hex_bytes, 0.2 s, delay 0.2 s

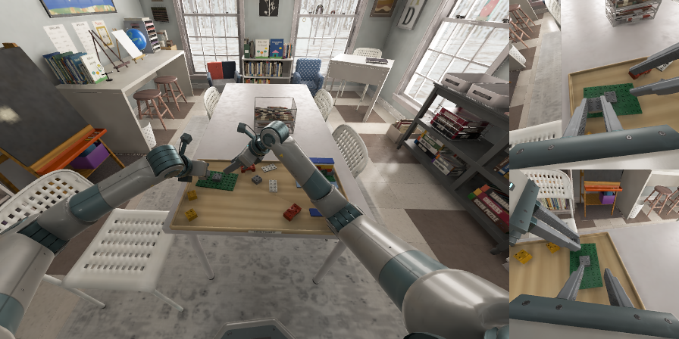R -94 488 544, -60 75 29, 41 -2 91, 48. L -204 501 520, 8 77 64, 99 -1 -12, 30. Base. Camera 573, 0 68 73, 100 0 0

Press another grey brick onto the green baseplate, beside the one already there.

8048067FC8008008009F3800800800800800800D72800800800
